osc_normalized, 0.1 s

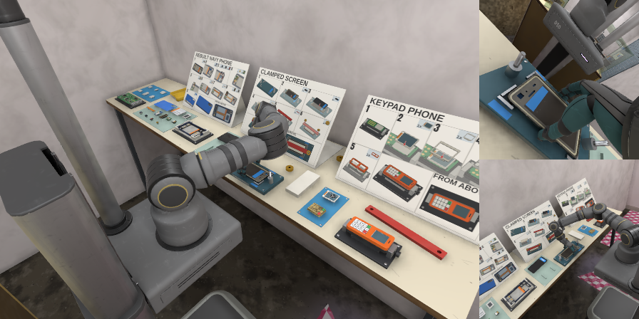R 420 116 28, -1 0 -100, -100 1 1, 67, tips 13 -1 105, 20 79 106, 5 79 105. Base. Camera -142 -497 680, 52 62 -59, 72 -69 -9

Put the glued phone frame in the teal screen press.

[0.000, 0.000, 0.006, 0.000, 0.000, 0.000, -0.65, 0.000, -0.032, 0.000, 0.000, 0.020, 0.000, 0.000, 0.019, 0.000, 0.000, 0.000, 0.000]
